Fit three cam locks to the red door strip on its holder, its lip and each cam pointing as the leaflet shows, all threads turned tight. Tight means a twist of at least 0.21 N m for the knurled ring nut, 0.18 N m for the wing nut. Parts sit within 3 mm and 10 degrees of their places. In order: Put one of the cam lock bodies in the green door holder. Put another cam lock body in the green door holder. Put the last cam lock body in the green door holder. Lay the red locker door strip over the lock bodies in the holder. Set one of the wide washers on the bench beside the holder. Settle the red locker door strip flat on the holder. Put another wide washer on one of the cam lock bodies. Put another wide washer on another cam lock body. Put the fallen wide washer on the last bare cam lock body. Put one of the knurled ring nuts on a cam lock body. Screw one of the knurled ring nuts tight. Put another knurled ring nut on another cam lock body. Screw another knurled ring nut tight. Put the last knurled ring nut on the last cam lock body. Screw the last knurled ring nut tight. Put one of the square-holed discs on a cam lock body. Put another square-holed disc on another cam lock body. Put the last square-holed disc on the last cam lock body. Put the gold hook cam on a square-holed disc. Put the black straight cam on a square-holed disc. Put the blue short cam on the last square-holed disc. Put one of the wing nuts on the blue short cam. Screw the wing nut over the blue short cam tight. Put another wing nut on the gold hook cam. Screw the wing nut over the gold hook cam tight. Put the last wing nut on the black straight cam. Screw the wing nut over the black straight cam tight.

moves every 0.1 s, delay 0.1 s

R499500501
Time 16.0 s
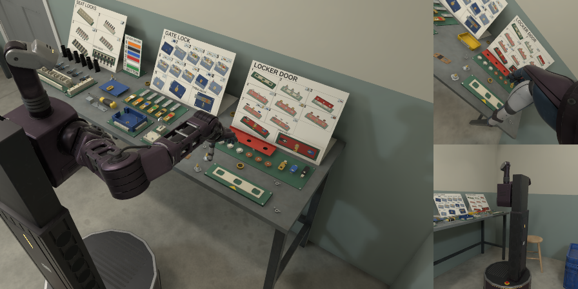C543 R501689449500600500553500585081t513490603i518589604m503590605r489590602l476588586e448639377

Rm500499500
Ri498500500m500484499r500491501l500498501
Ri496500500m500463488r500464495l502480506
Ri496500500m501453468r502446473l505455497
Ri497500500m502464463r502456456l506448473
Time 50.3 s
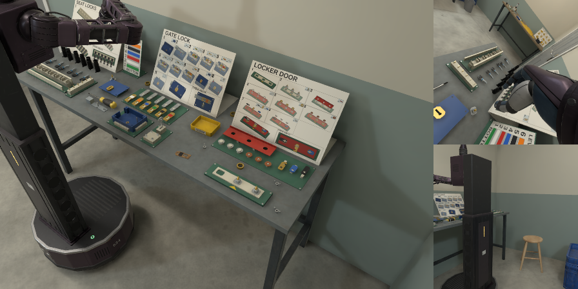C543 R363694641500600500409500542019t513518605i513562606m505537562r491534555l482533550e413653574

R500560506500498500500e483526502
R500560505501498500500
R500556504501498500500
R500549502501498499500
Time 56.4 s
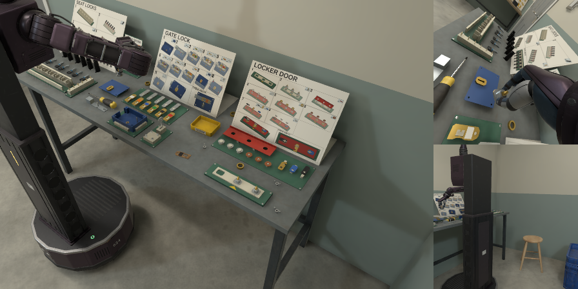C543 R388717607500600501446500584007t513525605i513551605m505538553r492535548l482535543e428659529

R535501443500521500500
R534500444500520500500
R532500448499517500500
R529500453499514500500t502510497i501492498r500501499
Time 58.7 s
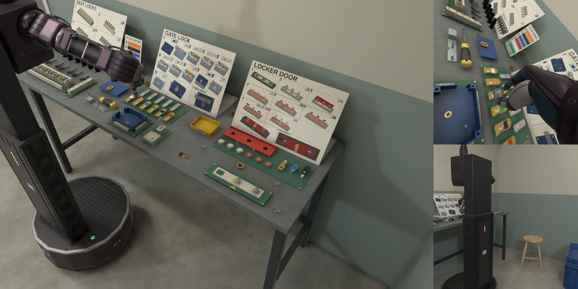C543 R412717568500600500484500599007t514526604i513552606m505538553r492536547l482535542e427639489

B496476500
B495470500
B494464500
B494460500
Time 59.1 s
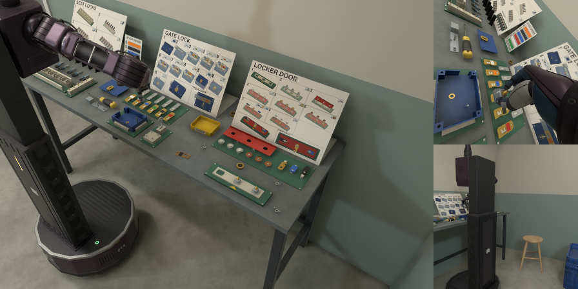C543 R421717559500600500484500599007t514526604i513552606m505538553r492536547l482535542e436639480

B493455500
B492451500
B491447500
B491444500
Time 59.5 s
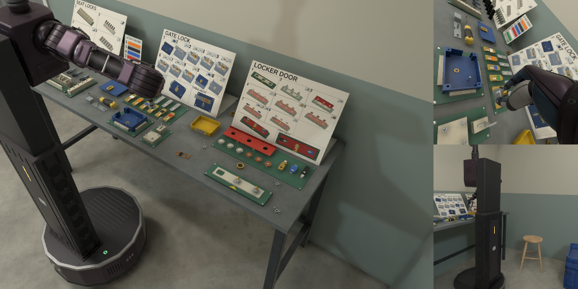C543 R436717544500600500484500599007t514526604i513552606m505538553r492536547l482535542e451639465

B491442500
B491439500
B490438500
B490438500
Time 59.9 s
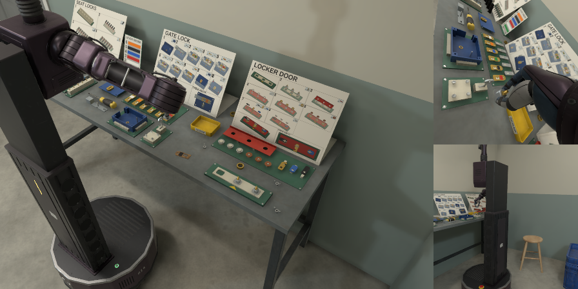C543 R454717525500600500484500599007t514526604i513552606m505538553r492536547l482535542e469639446

B490439500
B490439500
B490440500
B491443500
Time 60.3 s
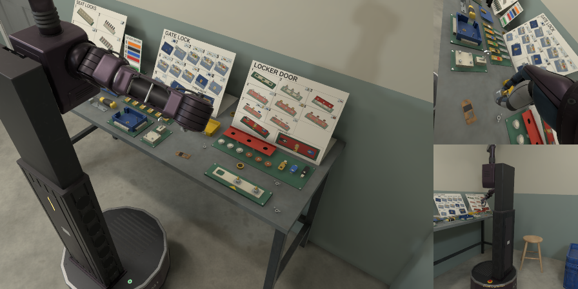C543 R473717506500600500484500599007t514526604i513552606m505538553r492536547l482535542e487639427

B492446500
B492449500
B492453500
B493457500
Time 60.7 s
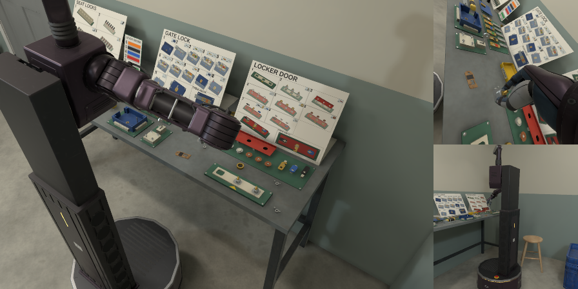C543 R489717490500600500484500599007t514526604i513552606m505538553r492536547l482535542e503639411

B494462500
B495467500
B496473500
B497479500
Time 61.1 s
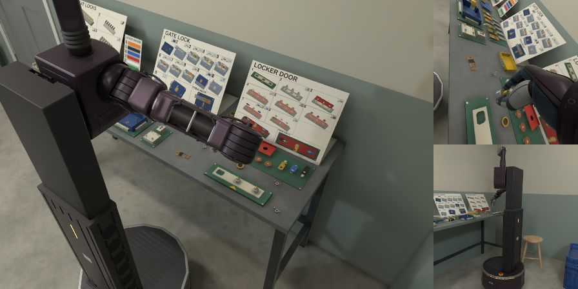C543 R499717479500600500484500599007t514526604i513552606m505538553r492536547l482535542e514639401

B497485500
B498491500
hold
hold
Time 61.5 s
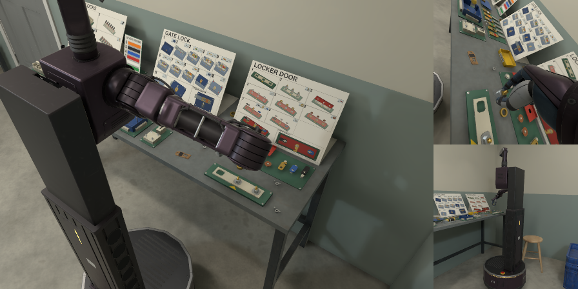C543 R502717476500600500484500599007t514526604i513552606m505538553r492536547l482535542e517639397

hold
hold
hold
hold
